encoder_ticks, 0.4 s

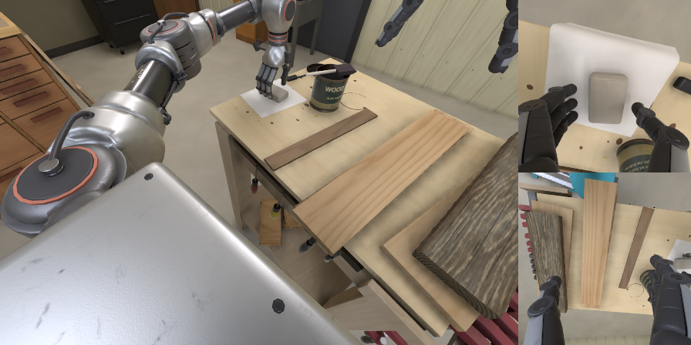R joints 132 -3 -97 69 132 -97 -18, 532 74 331, 1 0 -100, 1 100 0, 126, tips 0 -75 145, 23 74 147, 0 74 147, -23 74 147. L joints 89 47 -84 47 -94 94 -2, 677 479 43, 0 0 -100, 100 -4 0, 81, tips 0 50 145, 23 -49 147, 0 -49 147, -23 -48 147. Torso joints 599. Base. Camera 106 51 461, 45 40 -80, 66 -75 0
3554,2013,941,2832,3554,947,1846,126,0,-75,145,23,74,147,0,74,147,-23,74,147,3063,2585,1095,2588,978,3113,2021,81,0,50,145,23,-49,147,0,-49,147,-23,-48,147,599,0,0,2048

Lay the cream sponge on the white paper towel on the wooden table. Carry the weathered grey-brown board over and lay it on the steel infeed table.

3519,2101,886,2910,3497,1007,1825,126,0,-75,145,23,74,147,0,74,147,-23,74,147,3121,2624,1111,2719,994,3192,2169,81,0,51,145,23,-49,147,0,-49,147,-23,-49,147,598,0,0,2048
